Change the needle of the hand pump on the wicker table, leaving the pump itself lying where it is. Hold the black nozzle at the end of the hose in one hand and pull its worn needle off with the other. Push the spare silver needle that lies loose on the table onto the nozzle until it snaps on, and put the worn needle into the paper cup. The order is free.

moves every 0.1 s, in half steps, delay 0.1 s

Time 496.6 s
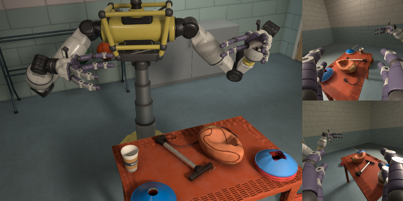C529 R436624554598507484483509402202t529383735i529616735m471616735r471384735e307690649 L620620590432515428429508570202t529617735i529383734m471383734r471617734e654704713

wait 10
Le496506490
Le488514471
Le480520458
Le478520452
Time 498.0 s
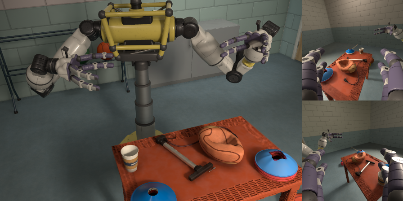C529 R436624554598507484483509402202t529383735i529616735m471616735r471384735e307690649 L620620590432515428429509569202t529617735i529383734m471383734r471617734e652706710

Le478518452
Le480516453
Le481514451
Le481512451
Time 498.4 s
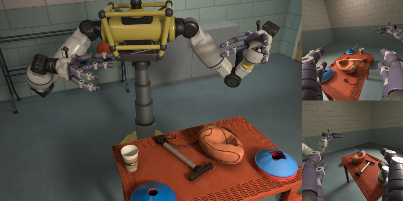C529 R436624554598507484483509402202t529383735i529616735m471616735r471384735e307690649 L620620590432515428429509569202t529617735i529383734m471383734r471617734e647710701

Le479512451
L497502490503500497500e492502462
L493506475505500493500
L483512452512498487500
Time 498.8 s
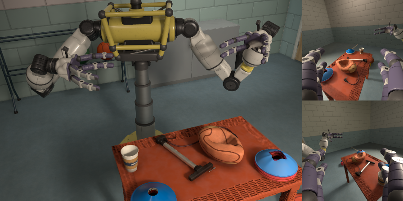C529 R436624554598507484483509402202t529383735i529616735m471616735r471384735e307690649 L620621588432516428428509569202t529617735i529383734m471383734r471617734e643712692

L475518429516496483500e544458481
L470522414517494479500e544450462
L467526400518492477500e551438458
L464526397519490475500e563422463
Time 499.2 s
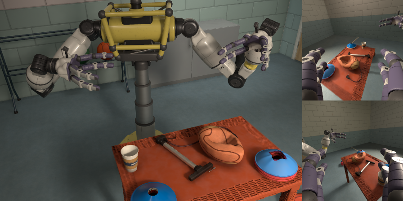C529 R436624554598507484483509402202t529383735i529616735m471616735r471384735e307690649 L614626573437532430429510569202t529617735i529383734m471383734r471617734e651704686

L462526396519490473500e569408463
L463526394519490475500
L464526397518490477500
L467526405515492478500e546396450
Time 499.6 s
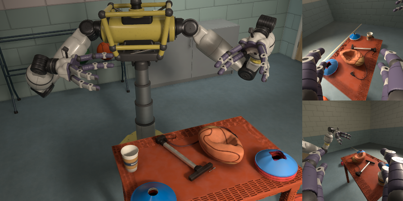C529 R436624554598507484483509402202t529383735i529616735m471616735r471384735e307690649 L607632552448554434427512567202t529617735i529383734m471383734r471617735e665685678

L473520422512492481500e529416449
L478516433508494486500
L478514437507494488500e514434456
L478514442507496488500
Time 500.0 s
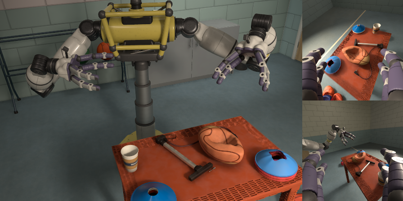C529 R436624554598507484483509402202t529383735i529616735m471616735r471384735e307690649 L603637536458567439426514566202t529617735i529383734m471383734r471617735e673664666

L479514444507496488500
L481516447506496490500
L479516444507496488500
L475516438508496486500
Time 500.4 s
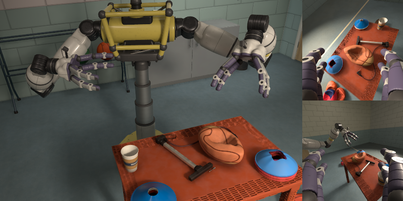C529 R436624554598507484483509402202t529383735i529616735m471616735r471384735e307690649 L599641525466575443426516565202t529617735i529383734m471383734r471617735e671655653

L475518429510494485500
L471522422514494482500
L467524411515492478500e421476386
L462526403516492476500e408470381
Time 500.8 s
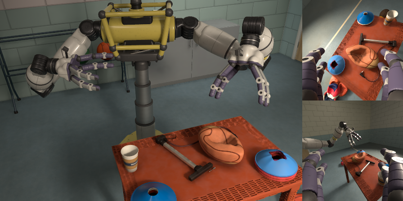C529 R436624554598507484483509402202t529383735i529616735m471616735r471384735e307690649 L594646510476583450426518565202t529617735i529383735m471383735r471617735e661652634

L458530395517492474500e397462381
L459530393518492473500e393452390
L458528390518490473500e383444395
L458530390516490472500e377440403
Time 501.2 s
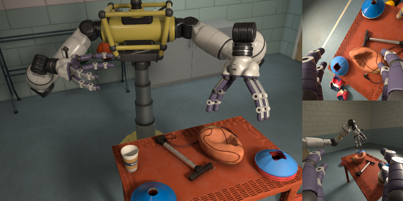C529 R436624554598507484483509402202t529383735i529616735m471616735r471384735e307690649 L588652490493592463427520565202t529617735i529383735m471383735r471617735e640644610

L460532395516492472500
L462532403513492473500e381422426
L470534414508494475500e395430445
L476542419504494480500
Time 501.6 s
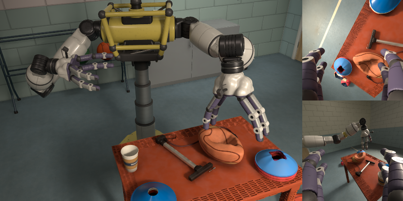C529 R436624554598507484483509402202t529383735i529616735m471616735r471384735e307690649 L581659470510597478427522565202t529617735i529383735m471383735r471617735e613628591

L486556432502496484500
L493568448498498488500
L502574464495498491500
L507576473
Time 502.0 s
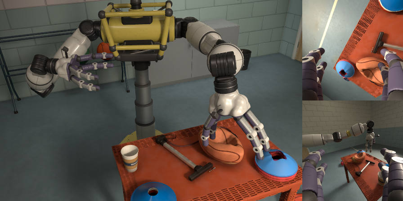C529 R436624554598507484483509402202t529383735i529616735m471616735r471384735e307690649 L579671458519597484428525565202t529617735i529383735m471383735r471617735e591618583

L511576478
L509574482
L510568487
L506554490
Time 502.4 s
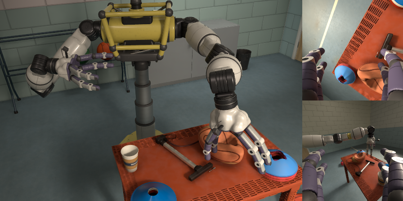C529 R436624554598507484483509402202t529383735i529616735m471616735r471384735e307690649 L581686454521596483428527564202t529617735i529383735m471383735r471617735e588623582

L503534493
hold
L499504497
hold
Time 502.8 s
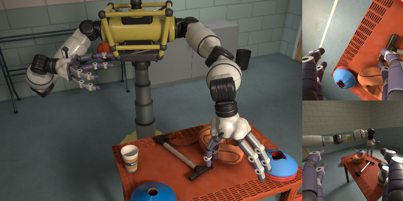C529 R436624554598507484483509402202t529383735i529616735m471616735r471384735e307690649 L582691453521596482428528564202t529617735i529383735m471383735r471617735e587626583

hold
hold
L500512500501502503500
L502528501500502506500
L504544501498502510500
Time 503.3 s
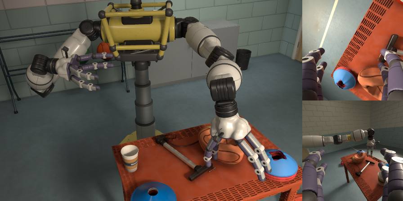C529 R436624554598507484483509402202t529383735i529616735m471616735r471384735e307690649 L582692453520596481428527564202t529617735i529383735m471383735r471617735e588627583

L505550504497502512500
L505552504499502513500e525538512
L506548502499502513500e519538512
L504542501498502510500e518532509
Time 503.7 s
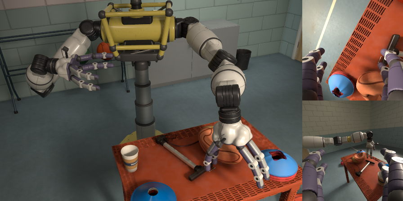C529 R436624554598507484483509402202t529383735i529616735m471616735r471384735e307690649 L582702453513597480427523565202t529617735i529383735m471383735r471617735e593633585

L504532501497500507500
L502518501
L502506501499500502500
hold
